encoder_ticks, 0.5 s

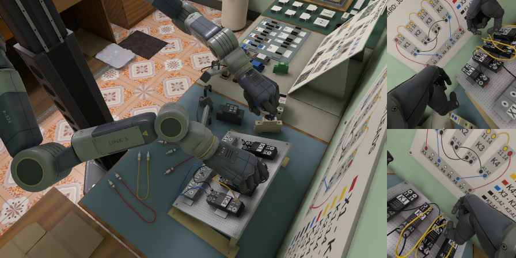R joints 17 54 -62 74 16 -56 38, 671 -38 157, 29 5 -96, 94 19 29, 10, tips 18 30 106, 18 65 108, 7 43 74, -10 40 66, -22 40 59. L joints 51 44 -75 93 22 -46 18, 617 171 142, 40 -3 -92, -88 29 -39, 10, tips 18 -30 107, 18 -65 108, 6 -43 74, -10 -40 66, -22 -39 60. Torso joints 613. Base. Camera 746 -315 734, -37 46 -80, 82 58 -5
2239,2663,1345,2891,2225,1405,2480,10,18,30,106,18,65,108,7,43,74,-10,40,66,-22,40,59,2631,2547,1193,3109,2300,1530,2252,10,18,-30,107,18,-65,108,6,-43,74,-10,-40,66,-22,-39,60,613,0,0,2048

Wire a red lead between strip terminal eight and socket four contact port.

2335,2700,1365,3049,2308,1276,2429,10,18,29,106,18,65,107,7,44,74,-10,40,66,-21,39,60,2630,2546,1193,3109,2300,1531,2252,10,18,-30,107,18,-64,108,6,-44,74,-10,-40,66,-21,-39,59,613,0,0,2048
